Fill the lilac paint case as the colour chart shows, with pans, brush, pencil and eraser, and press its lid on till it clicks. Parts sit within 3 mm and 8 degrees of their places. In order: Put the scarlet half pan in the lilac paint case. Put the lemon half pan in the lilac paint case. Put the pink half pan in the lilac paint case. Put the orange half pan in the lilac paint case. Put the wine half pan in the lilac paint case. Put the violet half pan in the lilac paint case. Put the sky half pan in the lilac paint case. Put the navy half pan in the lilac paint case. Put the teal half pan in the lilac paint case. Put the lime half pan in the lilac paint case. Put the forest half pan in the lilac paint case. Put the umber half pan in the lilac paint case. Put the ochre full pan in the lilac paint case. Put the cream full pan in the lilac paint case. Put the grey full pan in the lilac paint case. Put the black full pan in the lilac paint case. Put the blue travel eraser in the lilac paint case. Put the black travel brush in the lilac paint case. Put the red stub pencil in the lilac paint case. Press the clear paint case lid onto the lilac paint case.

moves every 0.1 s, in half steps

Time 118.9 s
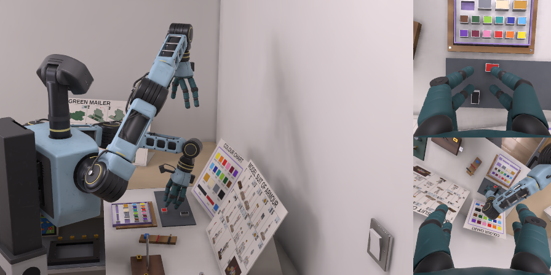C518 R481616711500600500436500577112t519434631i519566631m481566631r481434631e461598647 L473717729467594492478500598027t519522631i519478631m481479631r481522631e415658739

L557508485503512488500
L543528486
L523530492
hold
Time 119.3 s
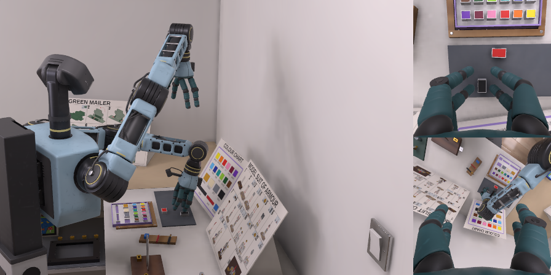C518 R481616711500600500436500577112t519434631i519566631m481566631r481434631e461598647 L481720727470595494483500599027t519522631i519478631m481479631r481522631e420658731

hold
L498502500502500498500
hold
hold
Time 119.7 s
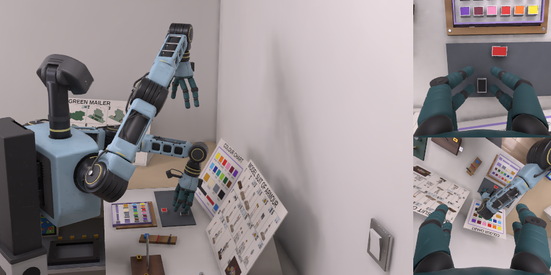C518 R481616711500600500436500577112t519434631i519566631m481566631r481434631e461598647 L481721727471596495483500599027t519522631i519478631m481479631r481522631e420659730

hold
hold
L492510497
L486520497
L486526497
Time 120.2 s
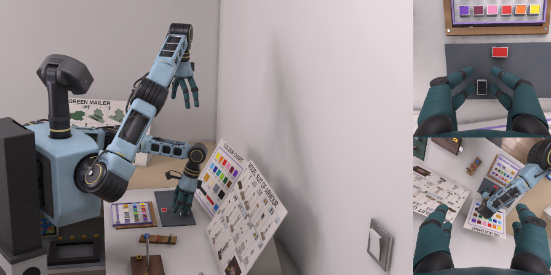C518 R481616711500600500436500577112t519434631i519566631m481566631r481434631e461598647 L480723727471596495483500599027t519522631i519478631m481479631r481522631e420659731

L490522499t500495500i500505500m500504500r500495500
L494514499
Lt500494500i500505500m500504500r500495500
Lt500499500i500501500m500501500r500499500
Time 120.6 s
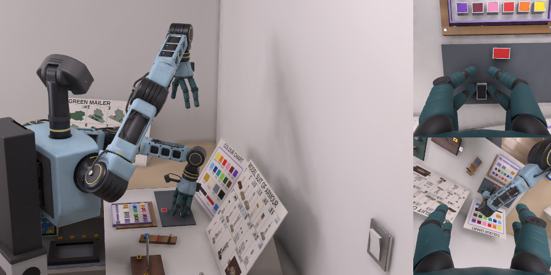C518 R481616711500600500436500577112t519434631i519566631m481566631r481434631e461598647 L479725727471596495483500599017t519516631i519483631m481482631r481517631e419661732

Lt500496498i500506498m500506498r500494498
Lt500493497i500512496m500511496r500488496
L498496498t500490496i500515494m500514495r500485494
L498476498r500486495
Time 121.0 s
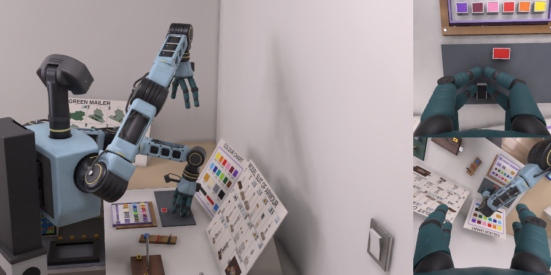C518 R481616711500600500436500577112t519434631i519566631m481566631r481434631e461598647 L479725727471596495483500599001t519510628i519493628m481484630r481515630e419661732

L494456499500502500500t500505503i500492503m500501501r500500501
L477440494500516502500t500507503e489470529
L455438490502536504500m500501501e478464546
L420452483505568508500
